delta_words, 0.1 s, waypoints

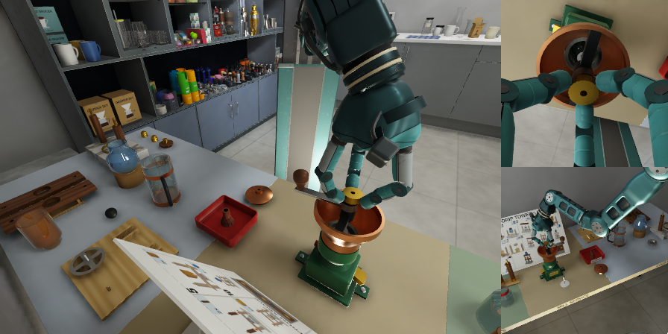R 145 231 264, -1 100 0, -64 0 76, 26, tips 0 -22 151, 18 10 151, -18 11 152. Base. Camera 447, -2 56 83, 100 3 0

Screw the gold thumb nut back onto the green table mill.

R near 1 ccw 28 close 2t500500500i499499499m500500500 B500500500
